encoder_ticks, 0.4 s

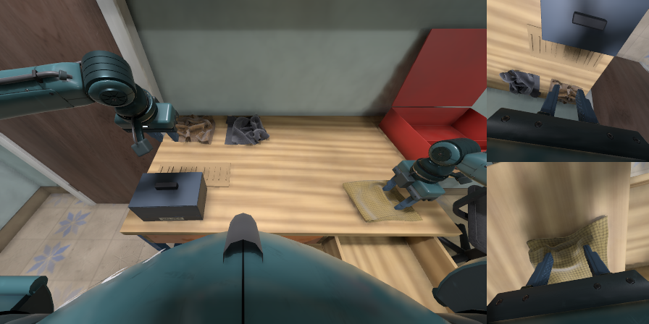R joints 19 75 -31 93 75 -80 -80, 390 -488 796, 0 1 -100, -100 -1 0, 58. L joints 101 55 -96 123 73 -80 70, 464 204 987, 43 1 -90, -1 100 0, 32. Torso joints 366. Base. Head 0 49. Camera 107 0 1291, 66 0 -75, 0 -100 0
2267,2901,1696,3107,2904,1141,1142,58,3200,2674,955,3443,2882,1137,2844,32,366,0,0,2048,2047,2603

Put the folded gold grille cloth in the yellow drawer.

2249,2915,1696,3119,2913,1155,1147,70,3200,2673,955,3443,2883,1136,2845,32,366,0,0,2048,2048,2602
